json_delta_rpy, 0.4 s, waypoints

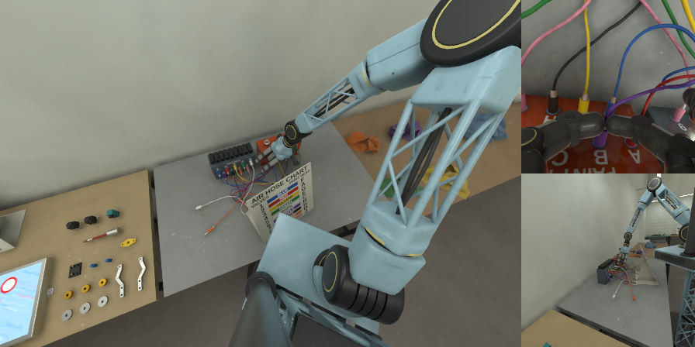R 478 352 88, 0 26 -96, -79 59 16, 0, tips 0 -16 159, 30 95 176, 0 7 160, -30 95 176. Camera -1 229 866, 42 19 -89, 40 -92 0

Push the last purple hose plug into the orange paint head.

{"arm": {"position": {"x": -0.2, "y": 0.2, "z": 0.3}, "rotation": {"roll": 0.1, "pitch": -0.1, "yaw": 0.0}, "grip": 0.13, "thumb": {"thumb_x": 0.0, "thumb_y": -8.1, "thumb_z": -1.2}, "index": {"index_x": 0.0, "index_y": 25.3, "index_z": -14.7}, "middle": {"middle_x": 0.0, "middle_y": 14.3, "middle_z": 0.7}, "ring": {"ring_x": 0.0, "ring_y": 24.7, "ring_z": -14.6}}}
